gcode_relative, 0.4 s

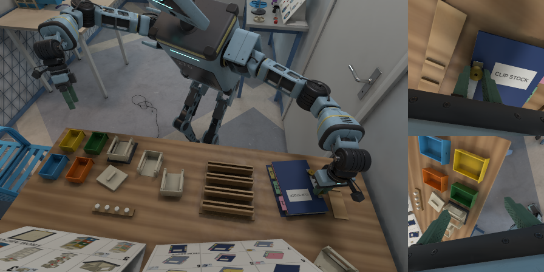R 633 -244 962, 23 34 -91, -50 -76 -41, 100. L 388 754 850, 0 0 -100, 62 -79 0, 22. Base. Camera 913 569 1583, -54 -33 -78, -54 84 2

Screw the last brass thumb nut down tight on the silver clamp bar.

T2 G91 G1 X0.0 Y0.0 Z0.0 A0.0 B0.0 C-0.4 S38.2
